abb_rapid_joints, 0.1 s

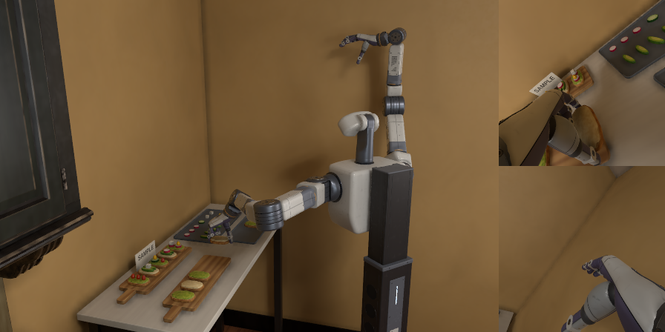R joints 148 19 -29 47 67 -102 11, 376 -179 867, 58 37 -72, 63 36 69, 96, tips 15 -12 123, 21 106 124, 4 106 125, -13 107 122, -28 104 102. L joints 88 119 -97 130 51 -65 68, 319 555 97, 0 -1 -100, -69 -73 1, 60, tips 14 6 125, 15 -94 125, 6 -44 69, -10 -41 62, -21 -40 55. Torso joints 694. Base. Camera -1286 1208 871, 86 -44 -25, -45 -89 -2
T_ROB_R: MoveAbsJ [147.5,19.0,-29.1,46.6,67.4,-102.2,11.0], vmax, fine, tool0;
T_ROB_R: g_MoveTo 96.0;
T_ROB_R: Set_thumb [14.9,-12.0,123.1];
T_ROB_R: Set_index [21.1,105.6,124.2];
T_ROB_R: Set_middle [3.9,106.3,125.3];
T_ROB_R: Set_ring [-12.5,106.7,121.6];
T_ROB_R: Set_little [-28.1,104.4,102.2];
T_ROB_L: MoveAbsJ [87.8,119.0,-97.4,129.8,51.0,-64.6,67.8], vmax, fine, tool0;
T_ROB_L: g_MoveTo 59.5;
T_ROB_L: Set_thumb [14.4,5.9,124.8];
T_ROB_L: Set_index [14.8,-93.8,125.3];
T_ROB_L: Set_middle [6.3,-43.5,69.1];
T_ROB_L: Set_ring [-9.9,-41.0,61.6];
T_ROB_L: Set_little [-21.4,-40.4,55.4];
Set_torso [694.0];
Set_base [0.0,0.0,0.0];

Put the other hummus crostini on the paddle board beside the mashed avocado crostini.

T_ROB_L: MoveAbsJ [86.2,127.7,-98.6,124.4,55.1,-54.7,56.1], vmax, fine, tool0;
T_ROB_L: g_MoveTo 44.1;
T_ROB_L: Set_thumb [14.5,2.1,125.7];
T_ROB_L: Set_index [14.9,-89.4,125.9];
T_ROB_L: Set_middle [6.3,-43.5,69.0];
T_ROB_L: Set_ring [-10.1,-40.3,62.1];
T_ROB_L: Set_little [-21.0,-40.4,55.3];
Set_base [0.1,0.0,0.0];
